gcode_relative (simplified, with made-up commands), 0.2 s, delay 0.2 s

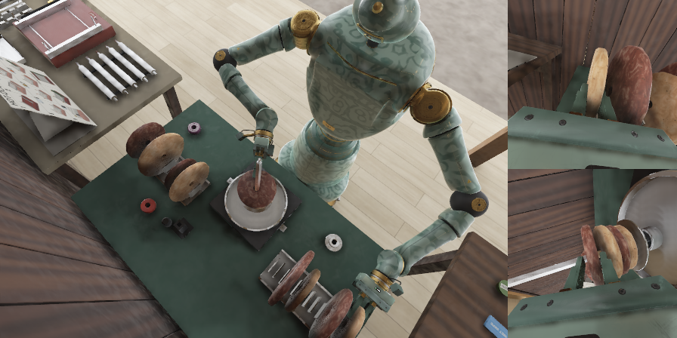R 571 -39 179, 82 52 -26, -22 -13 -97, 28. L 687 469 112, 99 0 -13, 1 -100 2, 18. Base. Camera 867 192 1018, -33 -27 -90, -68 73 3

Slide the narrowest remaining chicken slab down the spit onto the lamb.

T1 G91 G1 X-2.9 Y-40.9 Z-2.2 A-5.0 B0.7 C-5.5 S27.9
T2 G91 G1 X-11.0 Y-1.6 Z44.1 A-0.3 B0.0 C-0.2 S0.0
